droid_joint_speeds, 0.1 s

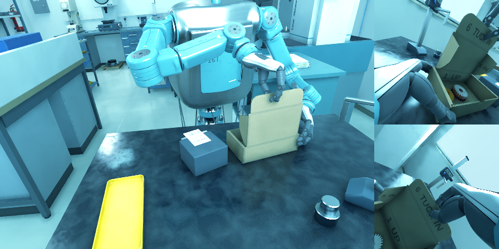R joints 85 27 -77 122 28 -86 63, 528 -28 215, 34 -2 -94, 87 38 31, 0, tips 18 39 123, 21 53 125, 4 48 122. L joints 12 31 -23 104 77 -33 24, 476 84 41, -2 -91 -40, -100 2 0, 96, tips 15 19 119, 21 -115 118, 4 -113 122. Torso joints 245. Base. Camera 1023 -439 477, -84 25 -48, 32 94 -8

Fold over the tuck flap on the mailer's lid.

[-0.04, -0.01, -0.05, 0.07, -0.15, -0.04, 0.07, 1.00, 0.000, 0.000, 0.000, 0.000, 0.000, 0.000, 0.000, 0.000, 0.000, 0.00, 0.00, 0.00, 0.00, 0.00, 0.00, 0.00, 0.00, 0.000, 0.000, 0.000, 0.000, 0.000, 0.000, 0.000, 0.000, 0.000, 0.000, 0.000, 0.000, 0.00]
